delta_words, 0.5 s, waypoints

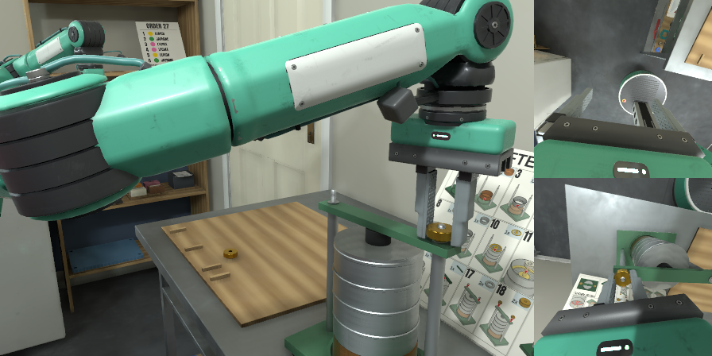R 187 185 457, 1 100 1, -74 0 67, 26. L -475 144 1245, 0 100 0, 51 0 -86, 110. Base. Camera 419, -1 26 97, 100 2 0

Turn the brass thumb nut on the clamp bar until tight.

R right 1 near 1 cw 5 open 14 L right 0 tipaway 0 B500500500
